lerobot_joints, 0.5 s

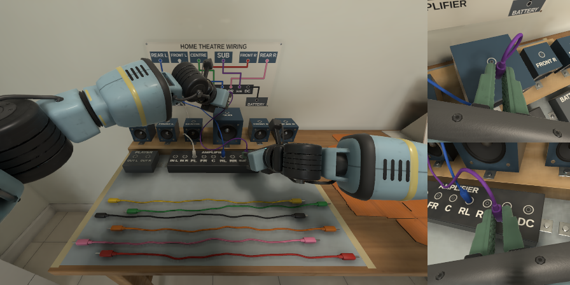R joints 128 43 -103 115 -144 50 73, 621 -114 88, 75 33 -57, 39 -92 0, 11. L joints 132 11 -92 63 -106 43 31, 761 -34 203, 69 -45 -57, -53 -85 2, 11. Torso joints 313. Base. Head 0 37. Camera 229 1 429, 80 0 -60, 0 -100 0
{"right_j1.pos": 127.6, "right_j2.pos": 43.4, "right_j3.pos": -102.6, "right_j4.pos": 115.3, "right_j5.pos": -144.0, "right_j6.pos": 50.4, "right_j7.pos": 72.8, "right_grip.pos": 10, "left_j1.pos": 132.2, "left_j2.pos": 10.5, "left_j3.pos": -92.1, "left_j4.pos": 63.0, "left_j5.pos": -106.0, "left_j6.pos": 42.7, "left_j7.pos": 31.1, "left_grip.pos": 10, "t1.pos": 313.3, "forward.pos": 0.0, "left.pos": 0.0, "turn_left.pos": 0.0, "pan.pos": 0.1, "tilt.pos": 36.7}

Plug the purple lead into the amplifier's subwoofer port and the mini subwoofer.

{"right_j1.pos": 126.8, "right_j2.pos": 40.2, "right_j3.pos": -103.6, "right_j4.pos": 107.9, "right_j5.pos": -144.2, "right_j6.pos": 46.1, "right_j7.pos": 71.6, "right_grip.pos": 0, "left_j1.pos": 129.1, "left_j2.pos": 2.6, "left_j3.pos": -89.7, "left_j4.pos": 46.1, "left_j5.pos": -100.1, "left_j6.pos": 40.0, "left_j7.pos": 18.6, "left_grip.pos": 0, "t1.pos": 313.0, "forward.pos": 0.1, "left.pos": 0.0, "turn_left.pos": 0.0, "pan.pos": 0.1, "tilt.pos": 36.7}
